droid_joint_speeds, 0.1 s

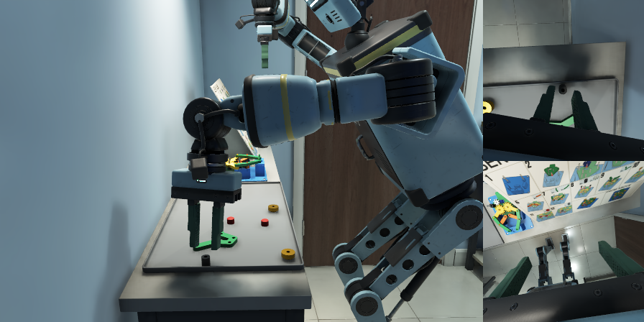R joints 159 40 -88 107 -53 105 -107, 398 -170 1145, 0 0 -100, 0 -100 0, 110. L joints 141 73 -119 85 85 -81 87, 508 585 872, 5 20 -98, 97 -24 0, 29. Torso joints 356. Base. Camera 406 1185 1181, 6 -96 -27, -100 -5 -3

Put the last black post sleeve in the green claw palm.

[0.00, 0.00, 0.00, -0.01, 0.00, 0.00, 0.00, 0.00, -0.16, -0.02, -0.01, -0.03, -0.02, 0.16, 0.03, 0.74, -0.001, 0.000, 0.000, 0.00]
